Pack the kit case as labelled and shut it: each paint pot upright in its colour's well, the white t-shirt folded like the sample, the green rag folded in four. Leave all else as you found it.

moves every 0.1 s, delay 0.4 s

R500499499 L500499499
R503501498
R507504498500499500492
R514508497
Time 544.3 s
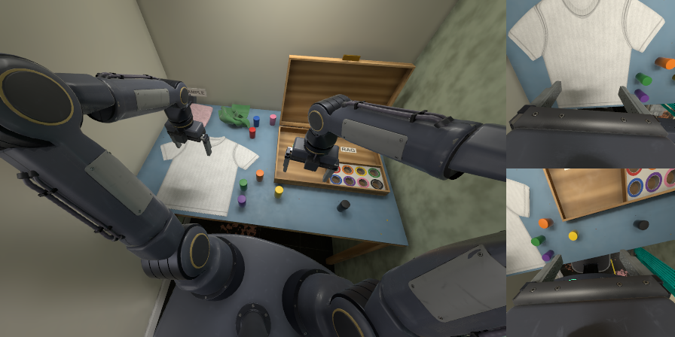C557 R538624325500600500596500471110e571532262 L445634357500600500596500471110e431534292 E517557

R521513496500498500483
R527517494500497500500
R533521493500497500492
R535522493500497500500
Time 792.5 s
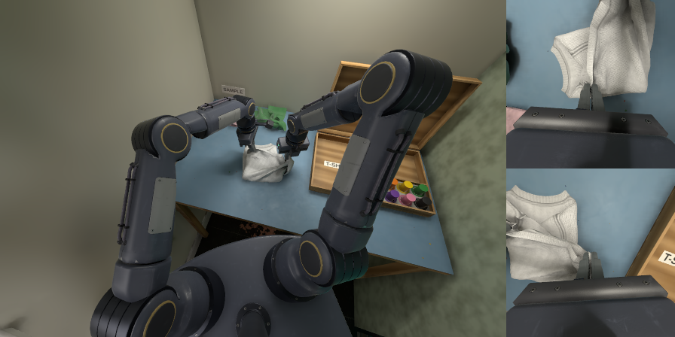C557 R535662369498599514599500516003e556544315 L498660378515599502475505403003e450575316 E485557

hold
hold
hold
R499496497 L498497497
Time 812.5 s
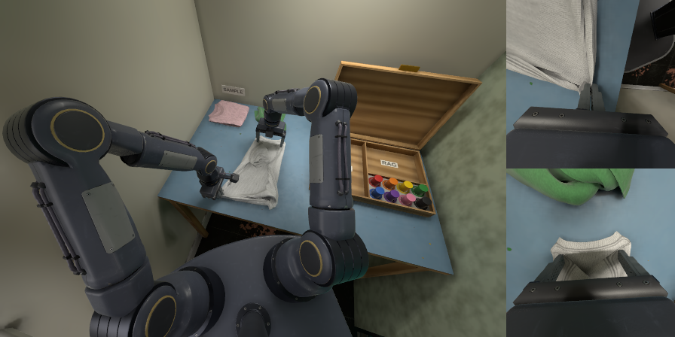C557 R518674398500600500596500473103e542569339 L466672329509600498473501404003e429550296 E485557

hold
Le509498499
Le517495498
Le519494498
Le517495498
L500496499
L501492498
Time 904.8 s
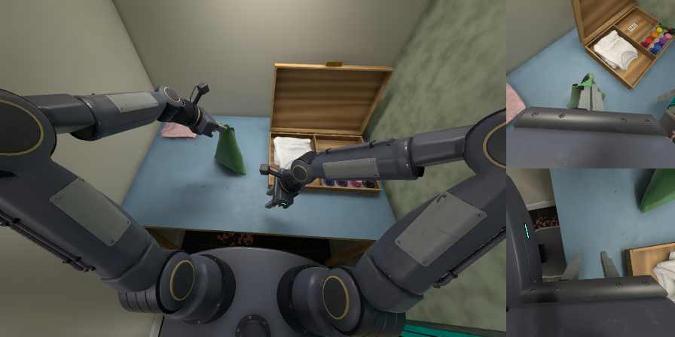C555 R512651321463593505514500599038e581542286 L473618375554574540560500420002e424536286 E505555

hold
hold
hold
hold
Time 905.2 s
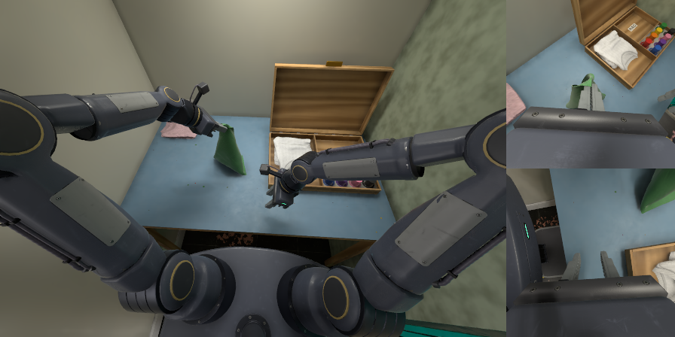C555 R512651321463593505514500599038e581542286 L473618376554574540560500420002e424536286 E505555

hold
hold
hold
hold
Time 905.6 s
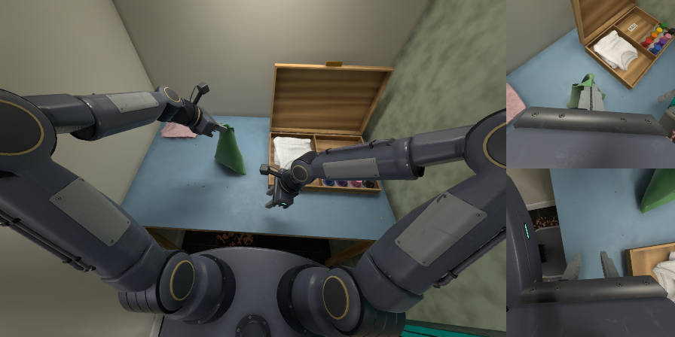C555 R512651321463593505514500599038e581542286 L473618376554574540560500420002e424536286 E505555

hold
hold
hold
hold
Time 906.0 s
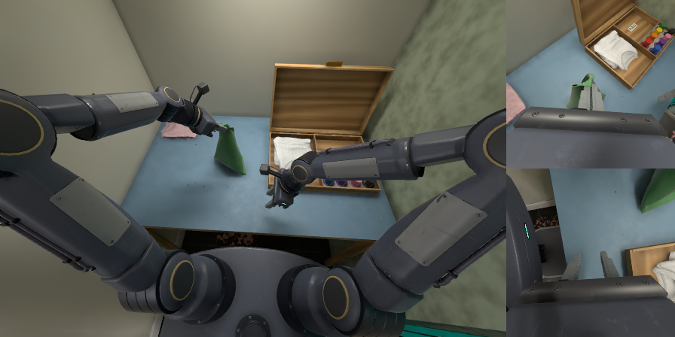C555 R512651321463593505514500599038e581542286 L473618376554574540560500420002e424536286 E505555

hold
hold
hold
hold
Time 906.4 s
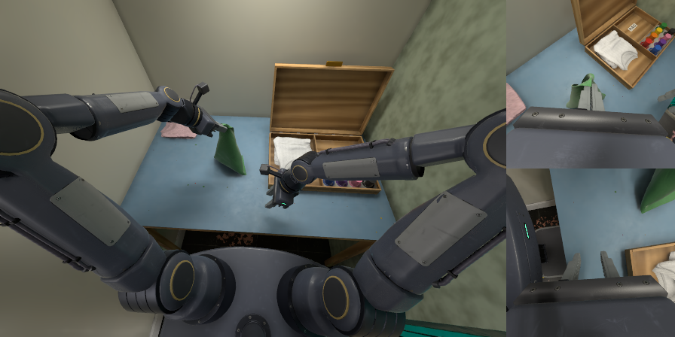C555 R512651321463593505514500599038e581542286 L473618376554574540560500420002e424536286 E505555

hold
L499501497500500501500
L496503494
L493507489498500502500
L490510486497500503500
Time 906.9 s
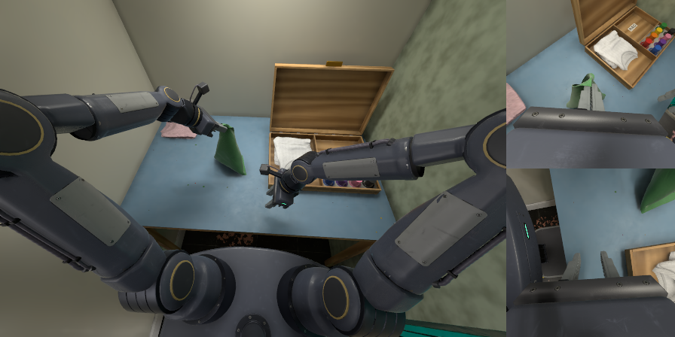C555 R512651321463593505514500599038e581542286 L473618376554574540560500420002e424536286 E505555

L488513483497500505500
L485515480497500505500
L485515480496500505500
L485516480496500505500
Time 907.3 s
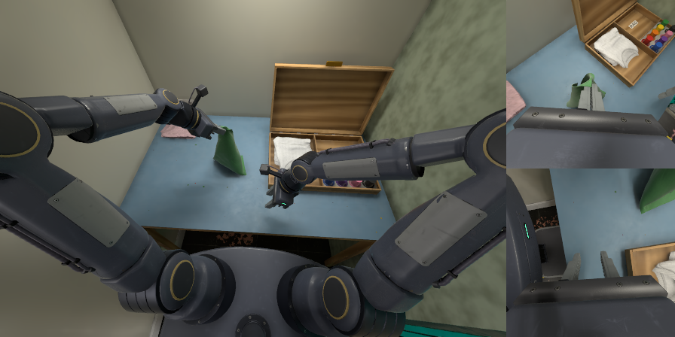C555 R512651321463593505514500599038e581542286 L471620373552576539560500420002e423536285 E505555

L485516480496500505500
L484516479496500505500
L485516480496500505500
L484516480496500505500
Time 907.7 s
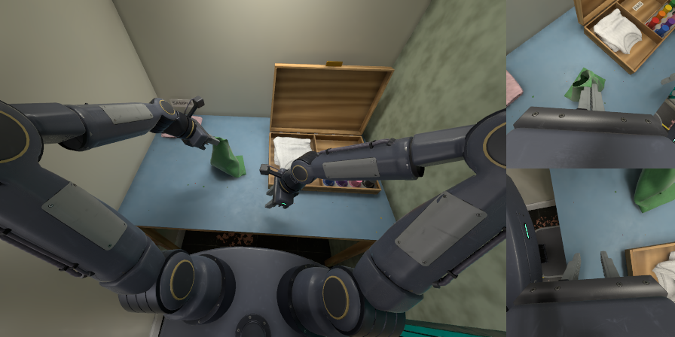C555 R512651321463593505514500599038e581542286 L465627365546582535560500420002e423535281 E505555

L484516480496500506500
L485516481496500506500
L485517482497500505500
L484518481496500505500
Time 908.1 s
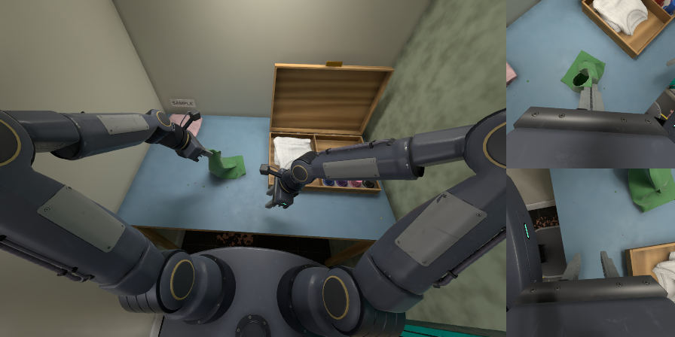C555 R512651321463593505514500599038e581542287 L459634357541586531560500420002e422535279 E505555

L484518482496500505500
L485518483496500505500
L485519483497500505500
L485519483497500505500
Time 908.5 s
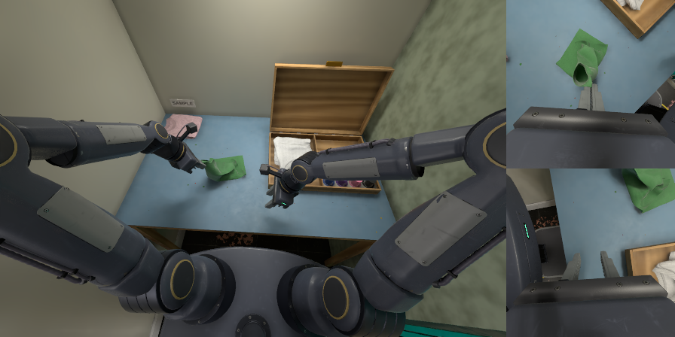C555 R512651321463593505514500599038e581542286 L451642349533591525560500420002e422535278 E505555

L485519483496500505500
L485519484496500505500e503502511
L485519484497500505500e503503511
L485519484497500505500e501504511
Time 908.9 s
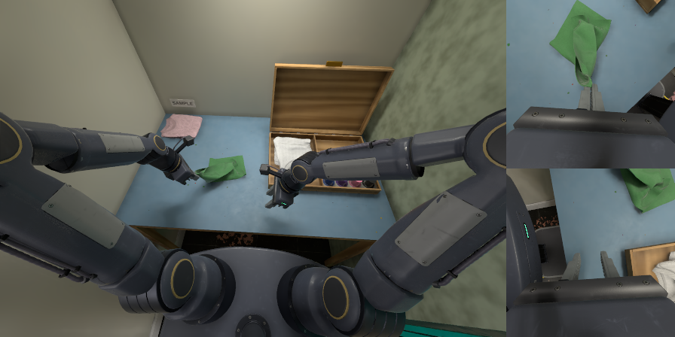C555 R512651321463593505514500599038e581542286 L444651341526594520560500420002e422535280 E505555

L484519483496500505500e500505513
L484518484496500504500e500505513
L486517485497500504500
L488515487498500504500
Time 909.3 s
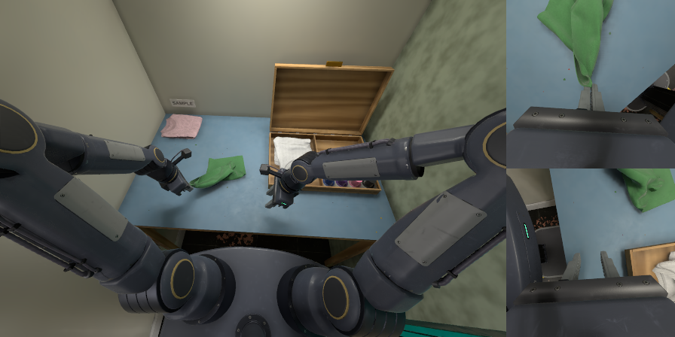C555 R512651321463593505514500599038e581542286 L438659335520597515560500420002e422536284 E505555

L492510490498500503500
L496505495
L498502497499500501500
hold
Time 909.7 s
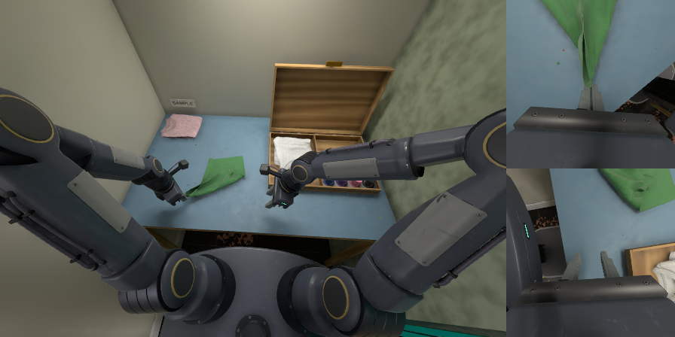C555 R512651321463593505514500599038e581542286 L431667328514599510560500420002e422539289 E505555

hold
hold
hold
R498499502500501500500
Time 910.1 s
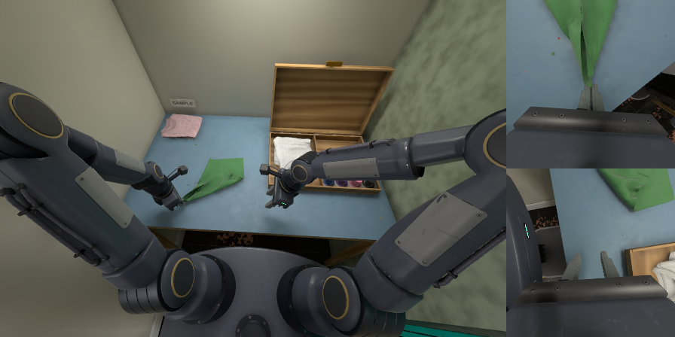C555 R512651321463593505514500599038e581542286 L429669326511599508560500420002e422539291 E505555

R494499506500503499503
R487500512500506498500
R481500517499509497506
R476500522499511496500
R474499525499513496509
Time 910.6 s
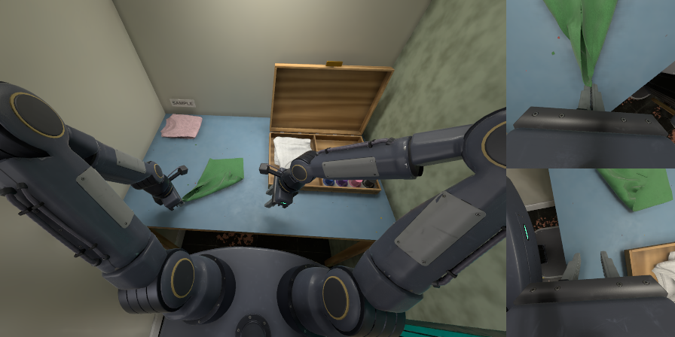C555 R510650322464593506516500599038e579542287 L429669327511599508560500420002e422539291 E505555

R473499527499513496500
R473500527499513496504
R474501527499513496500
R474502528499513496503
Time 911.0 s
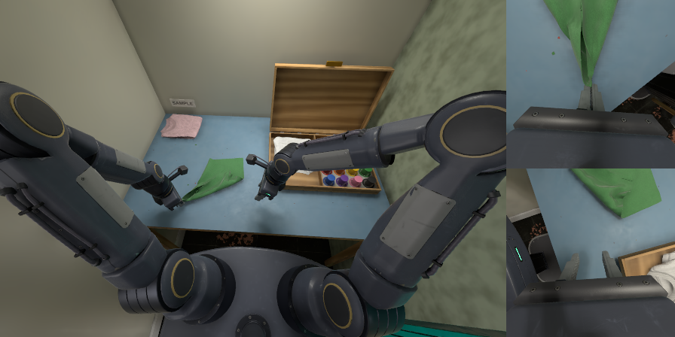C555 R502651330469595509528501596047e571542292 L429669327511599508560500420002e423539291 E505555

R475503528498513497500
R476504528498513497500
R477506529499514497500
R477506529499514498505
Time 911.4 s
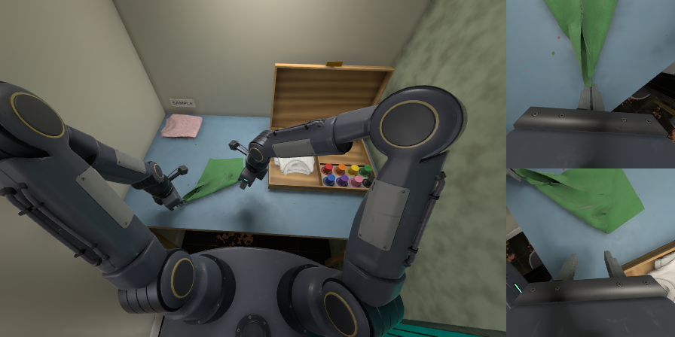C555 R489651344478597512549500587054e552545301 L429669326511599508560500420002e423539291 E505555

R480505525499512498500
R483504522499510498500
R488503515499507499500
R493501508500505500500
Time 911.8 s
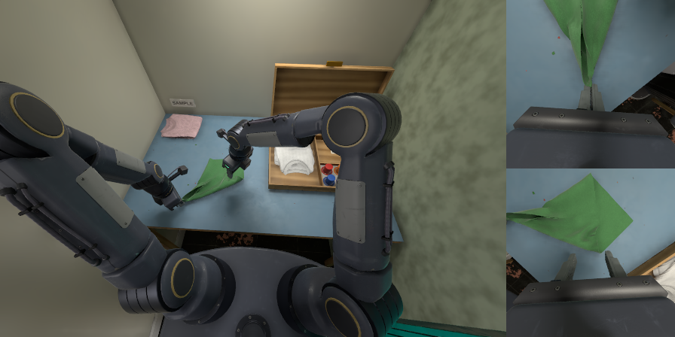C555 R479654356485598513566500575059e538552307 L429669326511599508560500420002e423539291 E505555

R498500503
hold
R501499500
hold
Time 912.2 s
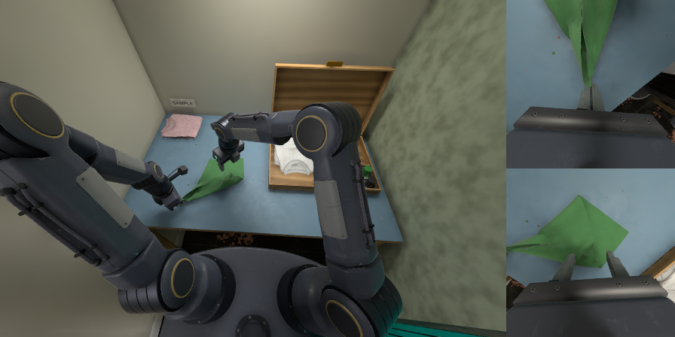C555 R473656364488599513574500567059e530558310 L429669326511599508560500420002e423539290 E505555

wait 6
R502501500499501499497
R502504500498502498492
R502509500496503497500
R501513500495504496500
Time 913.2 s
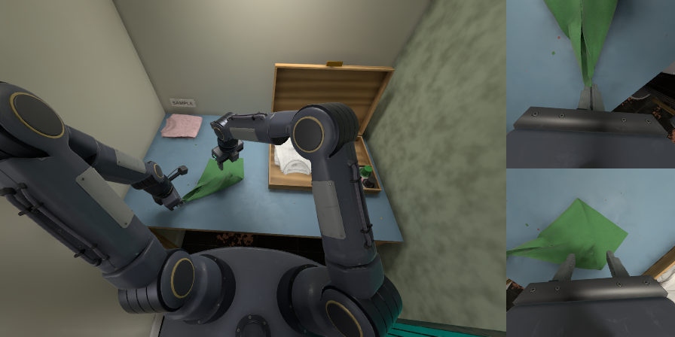C555 R473655364488598513574500567059e530558311 L429669326511599508560500420002e423539291 E505555

R502518501494506495500
R502520501493506495492
R502520501494505496500
R502519500497503497492
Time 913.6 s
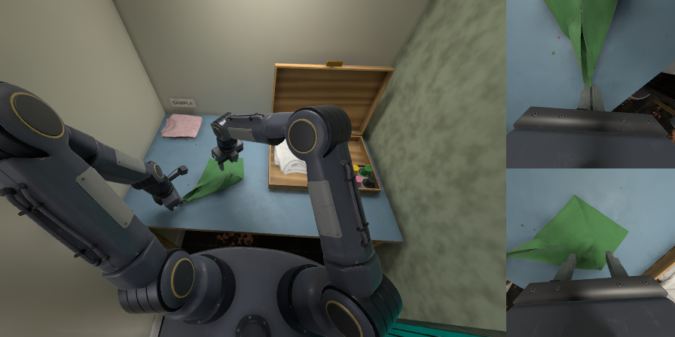C555 R473658365492599509577500564052e528561312 L429669326511599508560500420002e423539291 E505555

R501518499
R501515499500501500500
R501510500
R501506499500500500493
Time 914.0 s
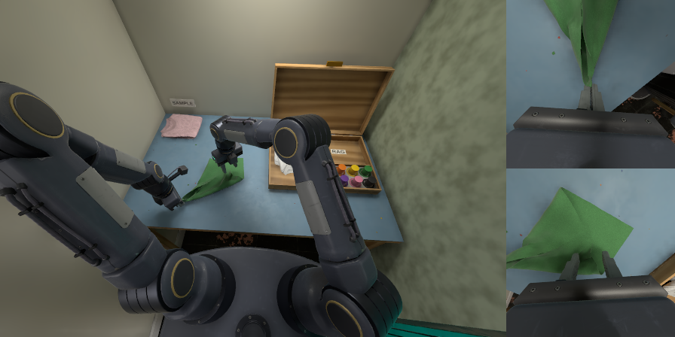C555 R474667365499600501581500558037e523569316 L429669326511599508560500420002e423539290 E505555

R500502499
R500500498500500500493
hold
R500499498500500500493
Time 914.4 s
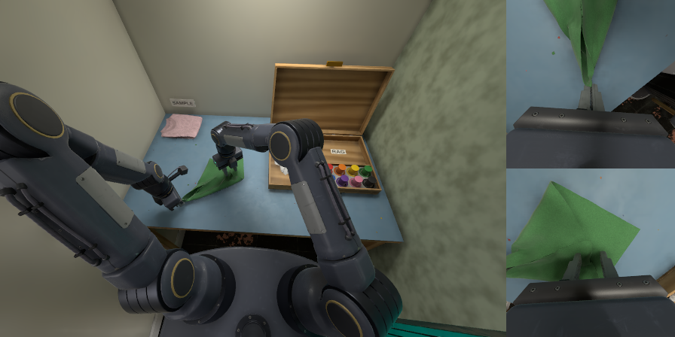C555 R474673365500600500582500557028e521574318 L429669326511599508560500420002e423539290 E505555

R499499498
R499499498500500500494
hold
R500500499500500501497
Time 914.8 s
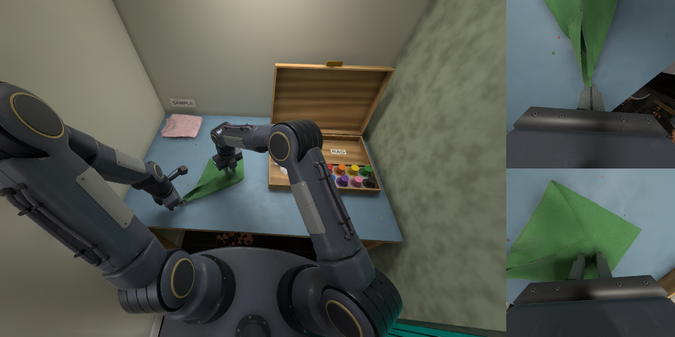C555 R474673365500600500582500557014e521574318 L429669326511599508560500420002e423539291 E505555

R499500498
R499499498500500500497
hold
hold
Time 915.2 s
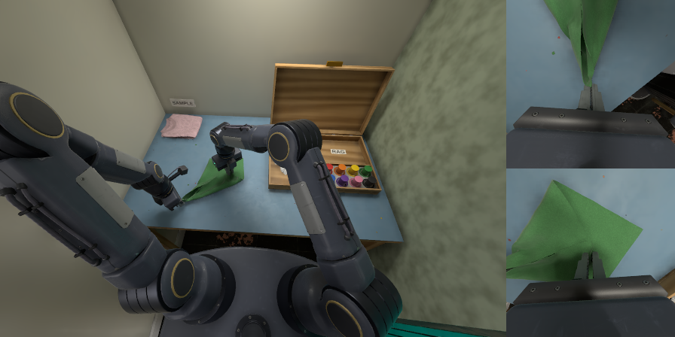C555 R473673365500600500582500557002e521574318 L429669326511599508560500420002e423539291 E505555

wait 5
R502497498
R502495497
R503491495
R505487494
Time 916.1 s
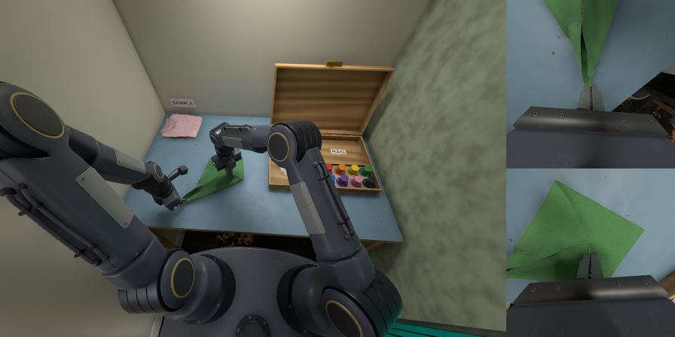C555 R473674365500600500582500557002e520574318 L429669326511599508560500420002e423539291 E505555

R506483492
R506482491
R506483491
R506485492
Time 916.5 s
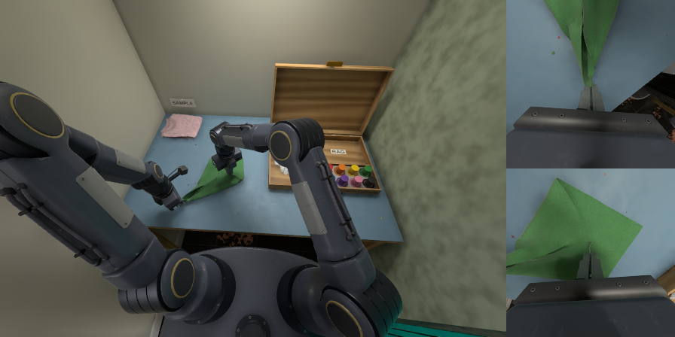C555 R474670363500600500582500557002e522570316 L429669326511599508560500420002e423539291 E505555

R504489494
R503493496
hold
hold
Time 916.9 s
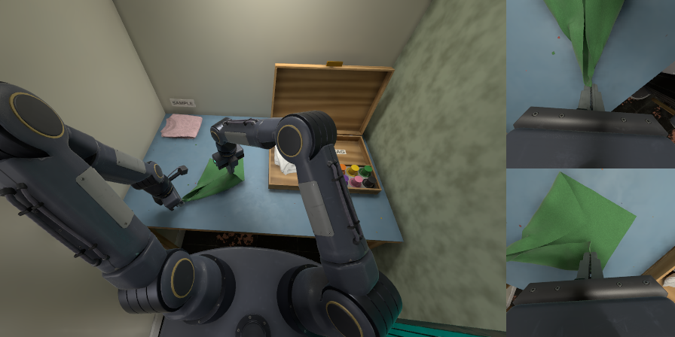C555 R476664360500600500582500557002e524565314 L429669326511599508560500420002e423539291 E505555

hold
hold
R502499497
R505497495501501500500
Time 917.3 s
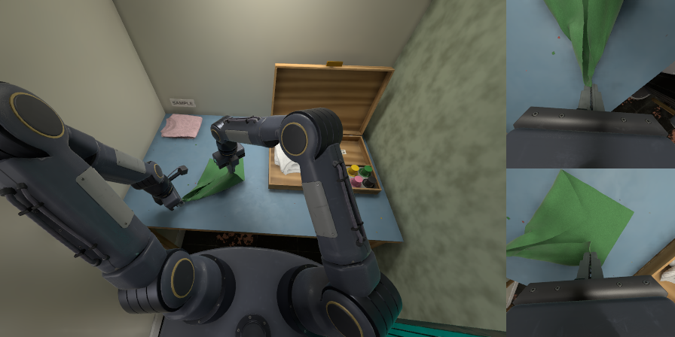C555 R476662359500600500582500557002e526563313 L429669326511599508560500420002e423539291 E505555

R508495491501503500500
R511494487500504500500
R514494484500505500500
R516493482500506500500
R516495480500507500500
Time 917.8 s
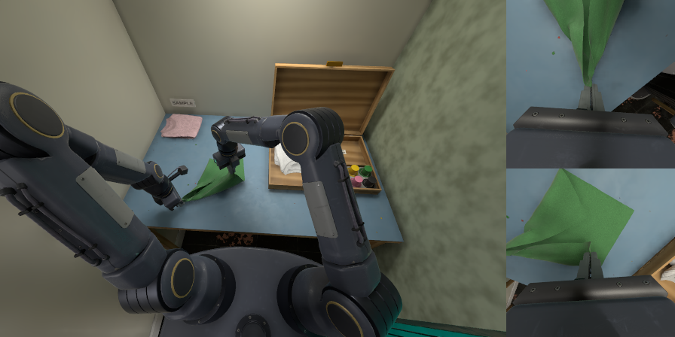C555 R478661358500600500583500556002e527560311 L429669326511599508560500420002e423539291 E505555

R515498479500507500500
R513501478500507500500
R512505477499508500500
R510509478499508500500
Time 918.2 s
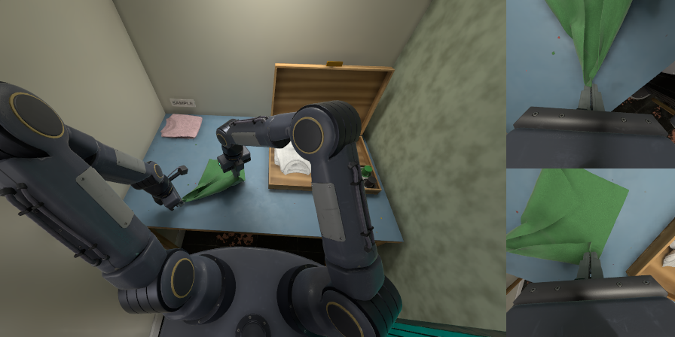C555 R483659352500600500586500551002e530555308 L429669326511599508560500420002e423539291 E505555

R508511479500508500500
R506510481500507500500
R506509483500506500500
R505506488500504500500
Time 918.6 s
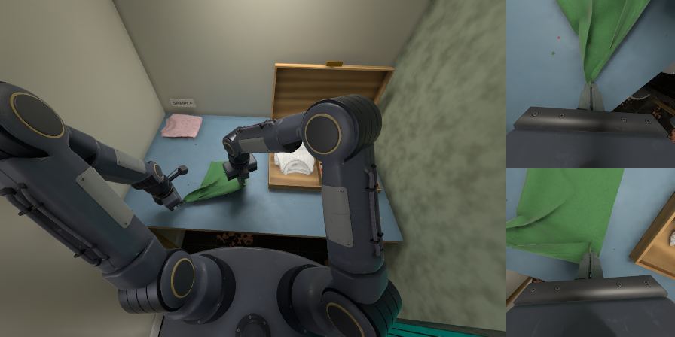C555 R489660342500600500592500539002e533549303 L429669326511599508560500420002e423539291 E505555

R503504492e501500500
R502501496500501500500e502500501
Re501500501
R501499499
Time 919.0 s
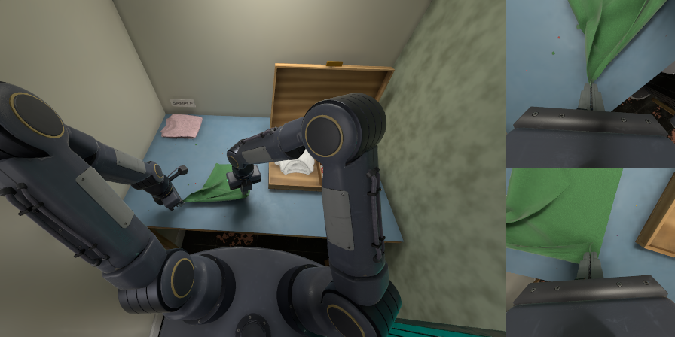C555 R491665335500600500595500530002e531548301 L429669326511599508560500420002e423539291 E505555

hold
hold
R501496500 L501496501
R501491502501500500500 L501490504
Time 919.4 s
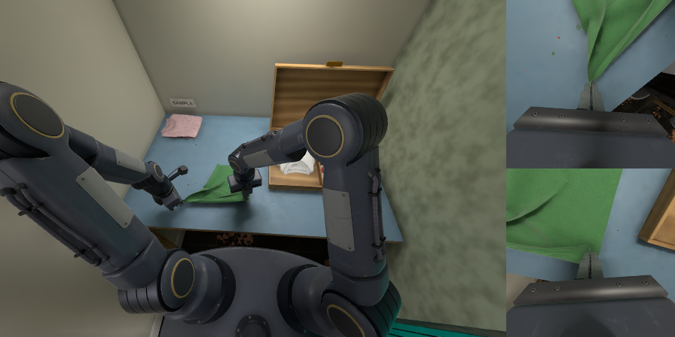C555 R491666333500600500596500529002e532548301 L429669326511599508560500420002e423539291 E505555

R502482506502501500500 L501482509
R502475510502502500500 L501474513
R502469512502503500500 L502468516
R502465514503503501500 L502463519
R502463515503503501500 L502462520
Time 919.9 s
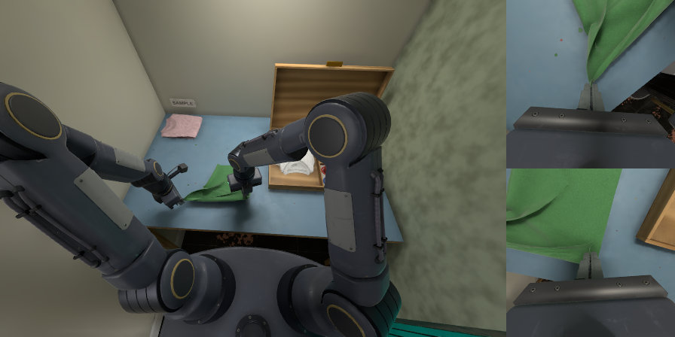C555 R491662335500600501596500529002e533546299 L430665329511599508560500420002e424537288 E505555

R502464516503503500500 L503463521
R502465517503503500500 L503464522
R503465519503503501500 L502464524
R503467520502503501500 L503465525
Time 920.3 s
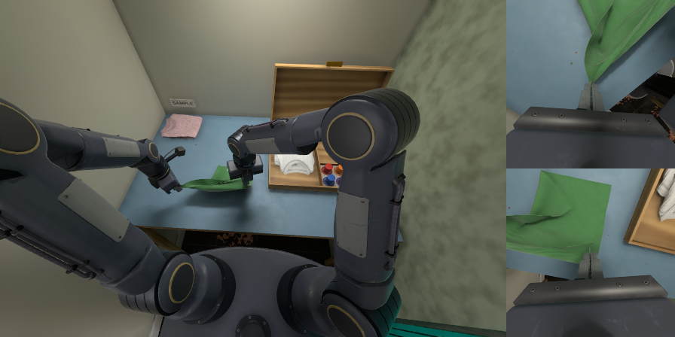C555 R492649340499600504597500525002e537543296 L430653336511599508560500420002e425535281 E505555

R502468521502502500500 L503466526
R502469521503502500500 L503467527
R503471522503503500500 L503468528
R503472523503503501500 L504469529
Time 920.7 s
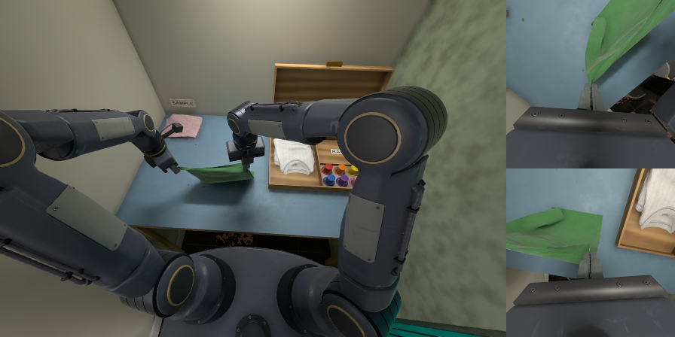C555 R493635348498600508598500521002e541540292 L431637346511599508560500420002e425533277 E505555

R503472525503502501500 L503469530
R503472525502502500500 L503470530
R503473524502503500500 L503470529
R503475522503503500500 L503472527
